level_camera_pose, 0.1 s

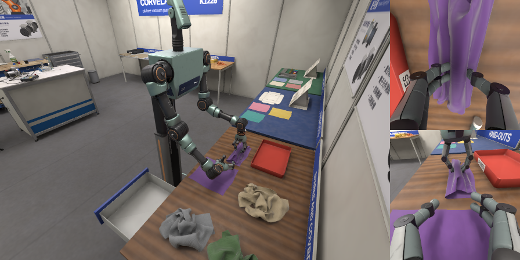R 213 856 897, 50 41 77, 84 0 -54, 59, tips 0 -39 146, 12 37 147, -12 38 147. L 337 877 1053, 6 100 -4, -84 7 54, 27, tips 0 29 146, 12 -15 147, -12 -15 147. Base. Camera 1716, -1 55 84, 100 2 0
R553714474550541577584500446059t500500500i500500500m500500500 L584719513506600496416507554027t500500500i500500500m500500500 B500500500

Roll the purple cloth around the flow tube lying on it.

R553714474550541577584500446060 L584717513506600496416507554012t500483495i500513495m500512495
